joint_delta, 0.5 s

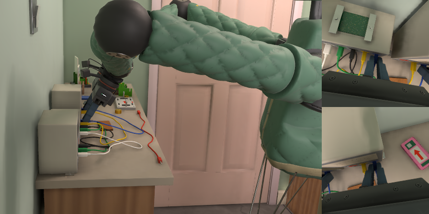R joints 111 36 -117 114 -110 56 -111, 786 -72 55, 48 14 -87, 29 -96 0, 9. L joints 107 32 -112 117 -113 79 -74, 745 63 55, 48 15 -87, 29 -96 -1, 9. Torso joints 467. Camera 355 1298 448, 11 -96 -26, -99 -13 5

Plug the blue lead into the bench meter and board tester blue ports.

R499502502502493498504491 L504500496502495495504491
